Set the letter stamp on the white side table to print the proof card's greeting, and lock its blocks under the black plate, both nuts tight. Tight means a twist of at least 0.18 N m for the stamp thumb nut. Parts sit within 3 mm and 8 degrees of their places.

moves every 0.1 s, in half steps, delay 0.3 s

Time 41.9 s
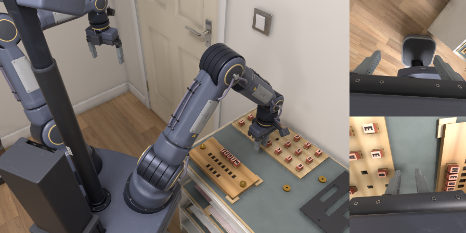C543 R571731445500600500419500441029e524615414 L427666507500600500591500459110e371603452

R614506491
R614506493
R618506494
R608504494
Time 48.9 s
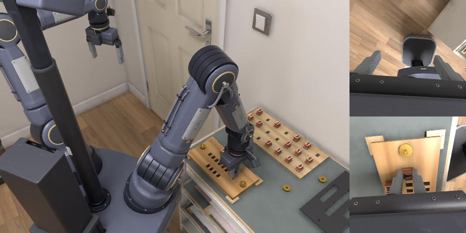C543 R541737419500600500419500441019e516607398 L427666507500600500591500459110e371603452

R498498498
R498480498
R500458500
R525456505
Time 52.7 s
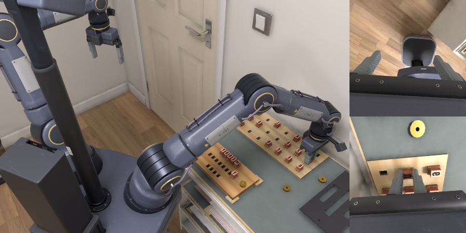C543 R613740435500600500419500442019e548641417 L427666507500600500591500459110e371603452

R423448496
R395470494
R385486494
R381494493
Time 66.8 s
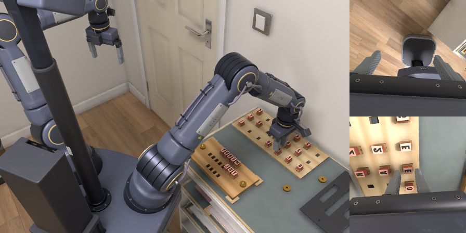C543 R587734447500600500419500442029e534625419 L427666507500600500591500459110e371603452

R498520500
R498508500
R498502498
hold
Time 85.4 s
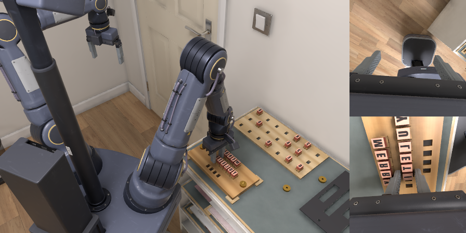C543 R527737438500600500419500441029e511607409 L427666507500600500591500459110e371603452

R556482553
R568496565
R573504569
R573508569
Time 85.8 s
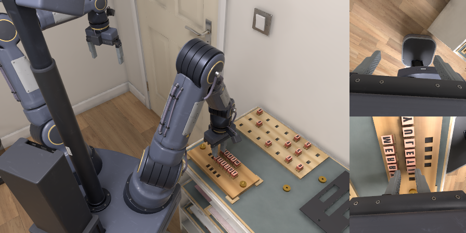C543 R530730441500600500419501441029e509605404 L426666507500600500591500459110e371603452

R575508571
R577508571
R575508569
R573508569
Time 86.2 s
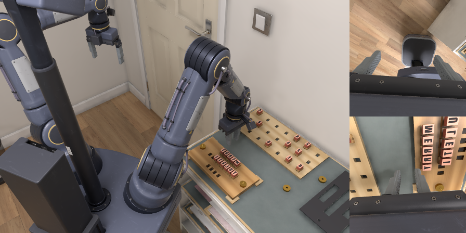C543 R545730455500600500419500441029e515611415 L427667507500600500591500459110e371603452

R575508571
R573508571
R566508563
R554504552
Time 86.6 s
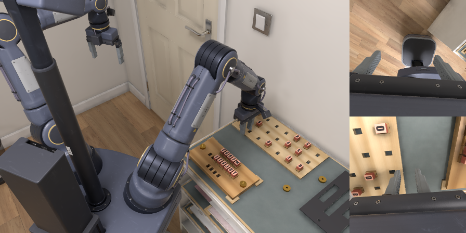C543 R561732470500600500419500441029e522620427 L427666507500600500591500459110e371603452

R536502534
R516500514
hold
hold
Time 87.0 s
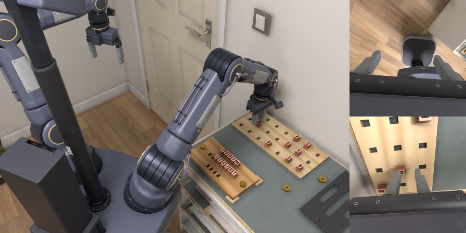C543 R573734482500600500419499441029e528633437 L427667507500600500591500459110e371603452

R498498500
R500504500
R498518500
R498526498
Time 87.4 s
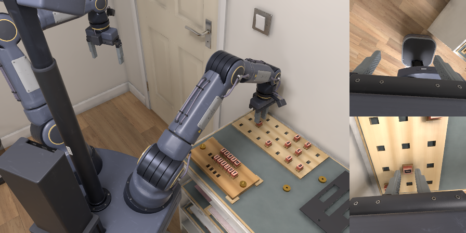C543 R576734485500600500419500441029e529635438 L427666507500600500591500459110e370603452

R498524498
R498514498
hold
hold
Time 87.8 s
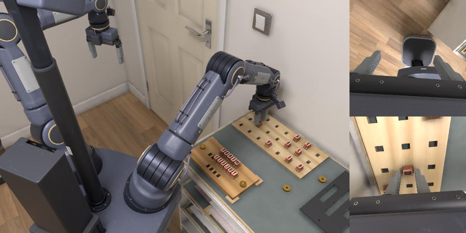C543 R576737486500600500419500441029e530636439 L427666507500600500591500459110e371603452

hold
R500498500500500500471
hold
hold
hold
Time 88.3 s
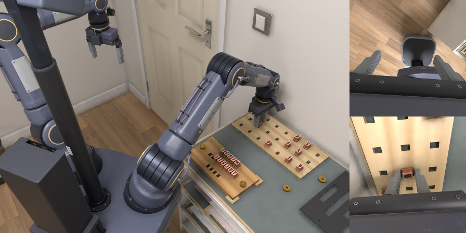C543 R576739486500600500419500441029e530637439 L427666507500600500591500459110e371603452

hold
hold
hold
hold
R498484498
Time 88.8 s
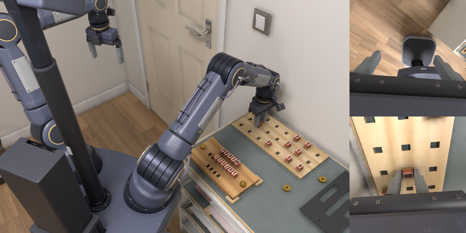C543 R576739486500600500419500441020e530637439 L427666507500600500591500459110e371603452

R498456498e495480485
R484440486e485460472
R460440467e473440462
R437456448
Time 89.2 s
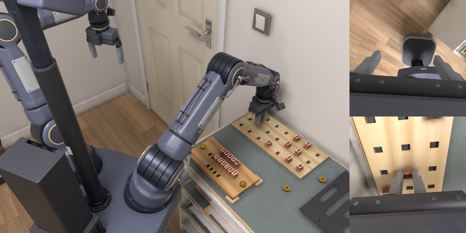C543 R576738486500600500419500441019e530637439 L427667507500600500591500459110e371603452

R425478439
R418494432
R418498432
R418498432
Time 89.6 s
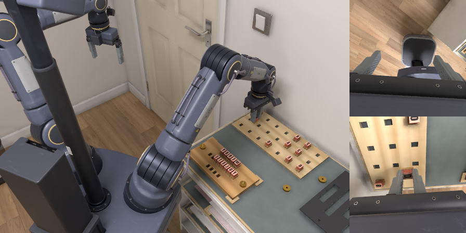C543 R568727478500600501419501441019e525626431 L427666507500600500591500459110e371603452

R416496433
R418496432
R418496434
R418498434
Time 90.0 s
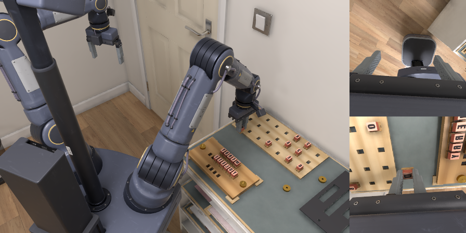C543 R551727464500600500419500441019e517614421 L427666507500600500591500459110e371603452

R418498436
R426506444
R442518457
R465530472
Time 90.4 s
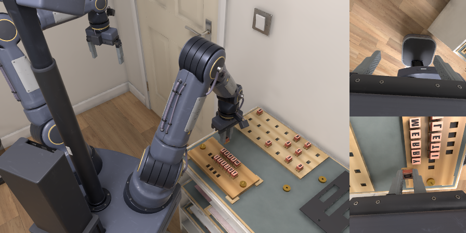C543 R534727451500600500419500441019e511607410 L426666507500600500591500459110e371603452

R485536485
R497530493
hold
hold
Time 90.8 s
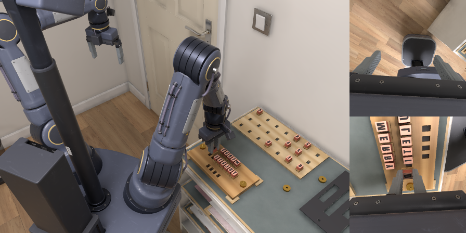C543 R524731443500600500419500441019e507605406 L426666507500600500591500459110e371603452

hold
R500506498
R500512498
R501514496
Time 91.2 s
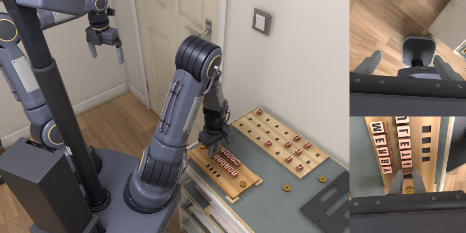C543 R524734443500600500419500441019e508606409 L426666507500600500591500459110e371603452

R501512496
R498508498
hold
hold
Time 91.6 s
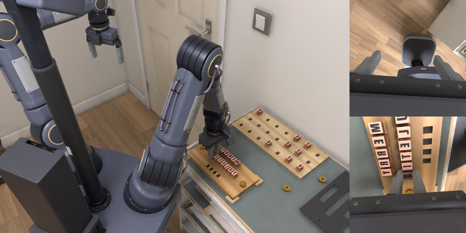C543 R524736442500600500419500441019e509607412 L426667507500600500591500459110e371603452

R498500498500500500514
R498500498500500500510
hold
hold
hold
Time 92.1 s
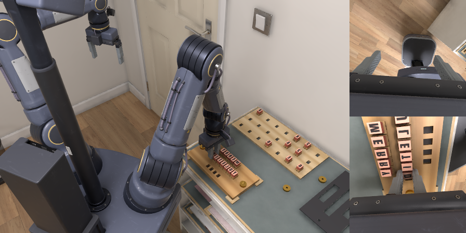C543 R524737442500600500419500441019e510607412 L426667507500600500591500459110e371603452

hold
R500496498
R500474498
R504454499
R531454496
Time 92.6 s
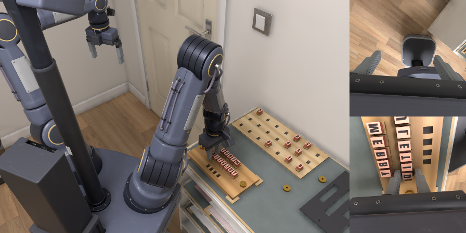C543 R524737442500600500419500441029e510607413 L426667507500600500591500459110e371603452

R565470493
R592490491
R602502491
R606508490
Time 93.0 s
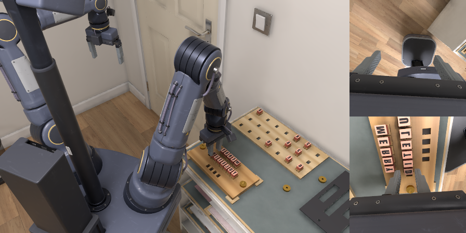C543 R526730442500600500419500441029e508605405 L426666507500600500591500459110e371603452

R606508490
R604508489e548530514
R606508490
R606508490
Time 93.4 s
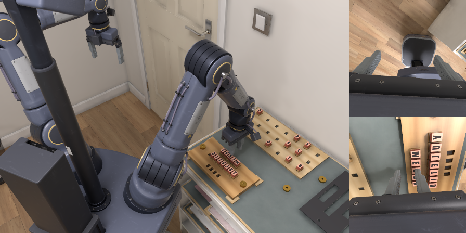C543 R547730441500600500419500441029e515608407 L427667507500600500591500459110e371603452

R606508490500500498500
R604508491
R600506490
R588506492
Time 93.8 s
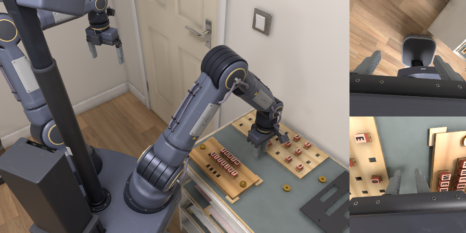C543 R569732439499600500419500441029e525615410 L427666507500600500591500459110e371603452

R567504494
R535500497
hold
hold
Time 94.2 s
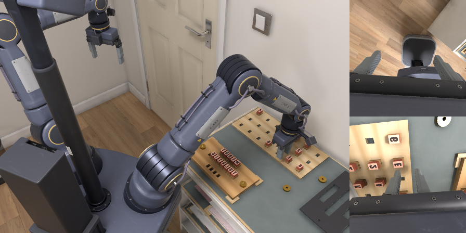C543 R590734437500600500419500441029e535624413 L427666507500600500591500459110e371603452

hold
R496512497
R496526497
R496530499
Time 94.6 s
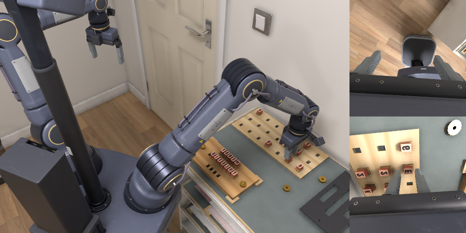C543 R595734437500600500419500441029e538627414 L427666507500600500591500459110e371603452

R498520500
hold
hold
R498498500
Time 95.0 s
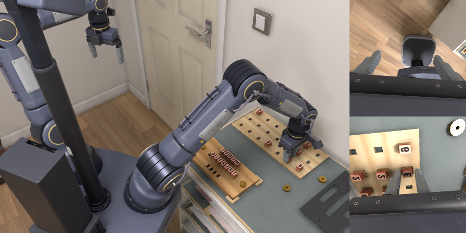C543 R594738437500600500419500441029e539628415 L427666507500600500591500459110e371603452

R498498500500500500471
hold
hold
hold
hold
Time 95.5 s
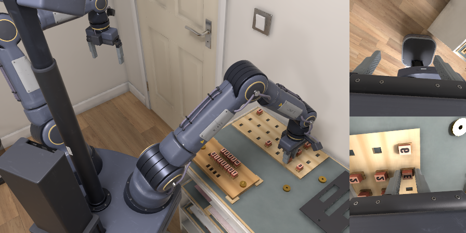C543 R594740437500600500419500441029e539629415 L427666507500600500591500459110e371603452

hold
R496480499
R494450499
R472434504
R437442515
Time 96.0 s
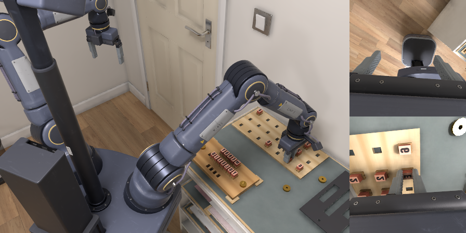C543 R594740437500600500419500441019e539629415 L427666507500600500591500459110e371603452

R406464527
R393482533
R387494531
R385496531
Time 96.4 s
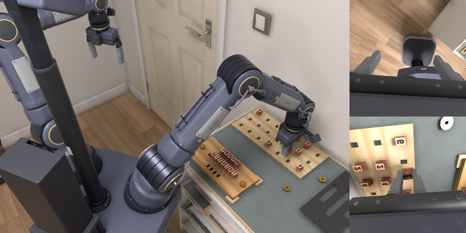C543 R589729438500600500419500441019e533622412 L427666507500600500591500459110e371603452

R387496531
R389496534e460476494
R387498531
R386498529
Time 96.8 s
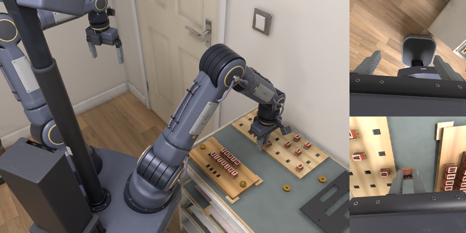C543 R566727445501600500419500441019e522613411 L427666507500600500591500459110e371603452

R384498516
R386498498
R400504479
R427516468
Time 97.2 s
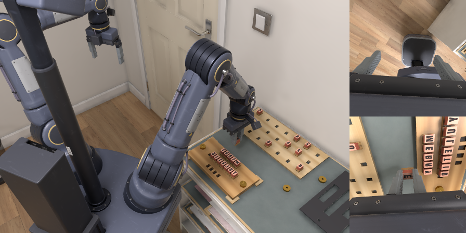C543 R543727451501600500419500441019e513608410 L427666507500600500591500459110e371603452

R455530470
R481538482
R495532493
hold
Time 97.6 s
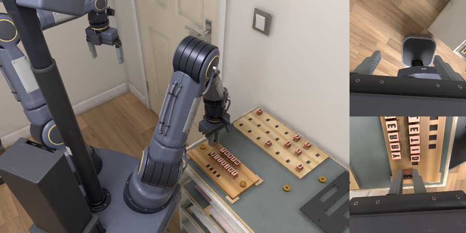C543 R523728449501600500419501441019e507605407 L426666507500600500591500459110e371603452

hold
hold
R499504496
R501510496
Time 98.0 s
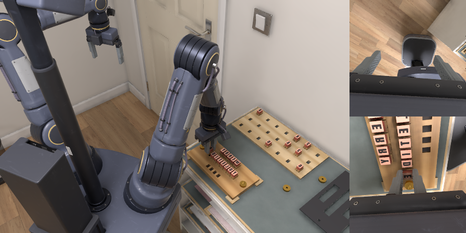C543 R521734447500600500419500442019e507607412 L427667507500600500591500459110e371603452

R501514496
R500512498
R498508498
hold
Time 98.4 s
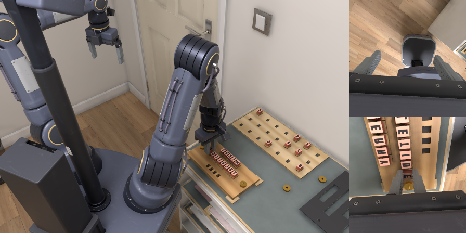C543 R521735446500600500419500441019e508607413 L426666507500600500591500459110e371603452

hold
hold
R498500498500500500514
R498500498500500500510
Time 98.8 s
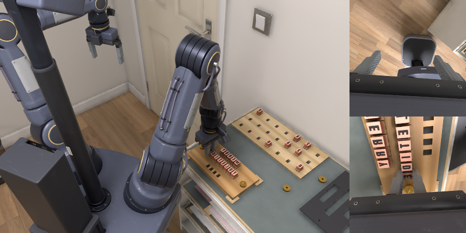C543 R521737446500600500419500441019e508608415 L426667507500600500591500459110e371603452

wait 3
R500498500
R500484500
R500462500
R517452497
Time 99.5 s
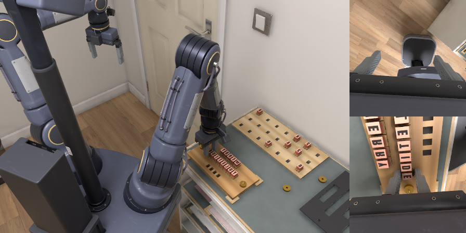C543 R521737446500600500419500441029e508608415 L426667507500600500591500459110e371603452

R550462496
R583480495
R601498497
R607506496
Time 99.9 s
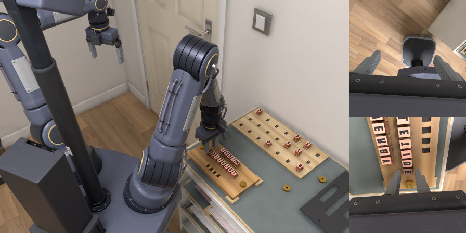C543 R522731446500600500419500441029e507605409 L426666507500600500591500459110e371603452

R613506497
R611506497
R607506496
R611506495
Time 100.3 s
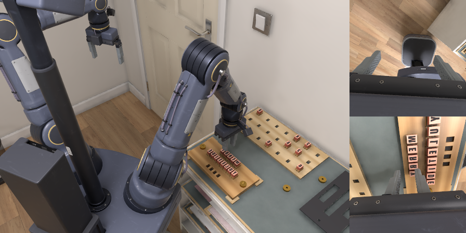C543 R542730446500600500419500441029e513608409 L427667507500600500591500459110e371603452

R611506497e554540514
R609506496
R609506496
R607506498
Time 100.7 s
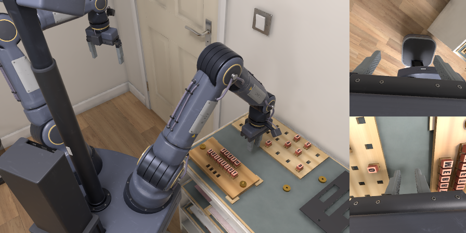C543 R565731445500600500419500441029e523615413 L427666507500600500591500459110e371603452

R609506496
R599506496
R582504497
R551502499
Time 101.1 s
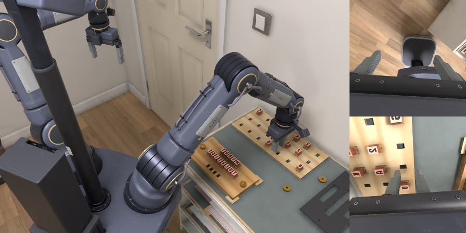C543 R588733445500600500419500441029e534625416 L427666507500600500591500459110e371603452

R523498499
hold
R498496500
R498498500
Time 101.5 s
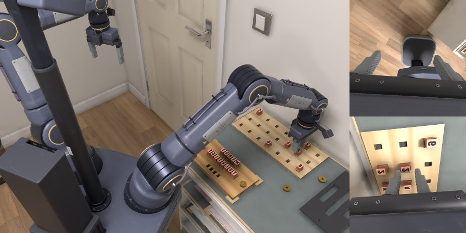C543 R605734445500600500419500441029e543635418 L427666507500600500591500459110e371603452

R498506500
R498518502
R498526500
R498524500
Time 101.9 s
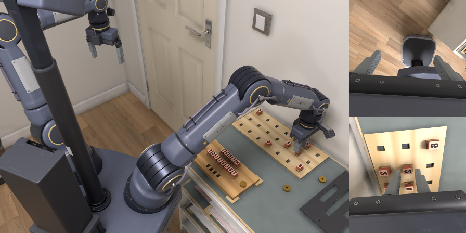C543 R606734445500600500419500441029e543636418 L427666507500600500591500459110e371603452

R498514500
R498504500
hold
R498498498500500500471
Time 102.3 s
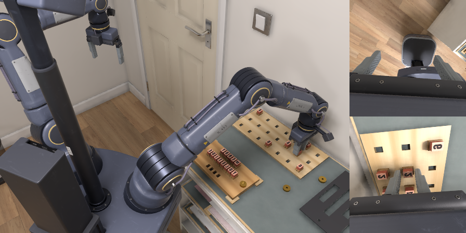C543 R606739445500600500419500441029e545638419 L427666507500600500591500459110e371603452

hold
hold
hold
hold
hold
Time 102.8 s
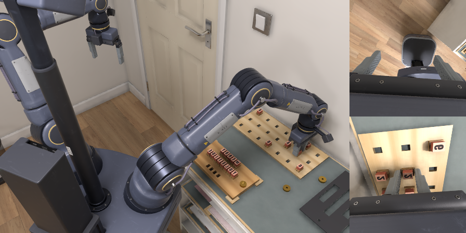C543 R606740445500600500419500441023e545638419 L427666507500600500591500459110e371603452

R498492500
R496468499
R490442498
R461438490
R428450483
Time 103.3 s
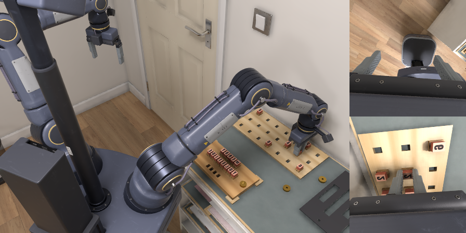C543 R606739445500600500419500441019e545638419 L427666507500600500591500459110e371603452

R405472476
R395488476
R391496475
R393496473
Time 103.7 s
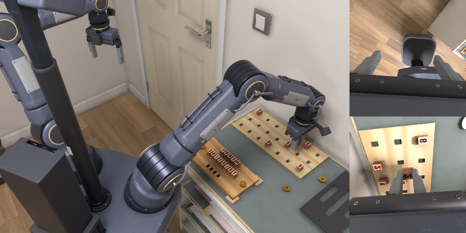C543 R599729443500600500419500441019e538628415 L427666507500600500591500459110e371603452

R391496473
R393498473
R393498475
R393498473
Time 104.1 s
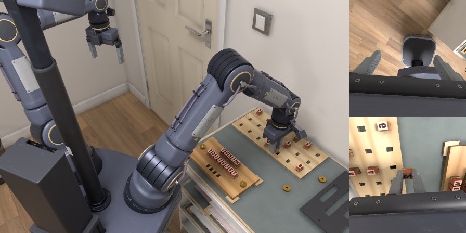C543 R577727438500600500419501441019e527615409 L427666507500600500591500459110e371603452

R391498473
R394498469
R396498462
R403500455
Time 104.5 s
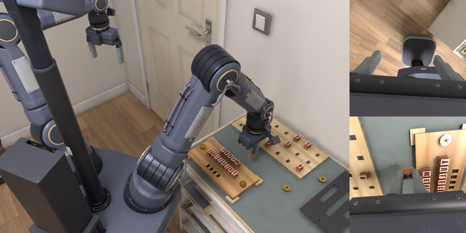C543 R555727433501600500419500441019e517608400 L427666507500600500591500459110e371603452

R421510457
R444524466
R472534480
R489536492
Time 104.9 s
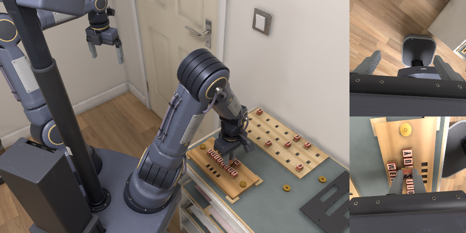C543 R534727425501600500419501441019e509604388 L426666507500600500591500459110e371603452

R498524498
hold
hold
hold
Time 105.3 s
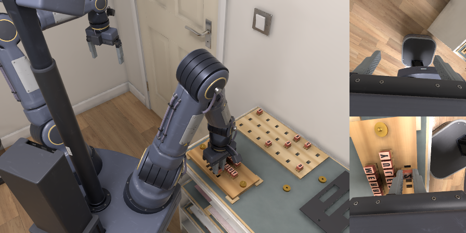C543 R527733421500600500419500441019e510604391 L427666507500600500591500459110e371603452

R500504498
R502508498
R500512498
R498512498
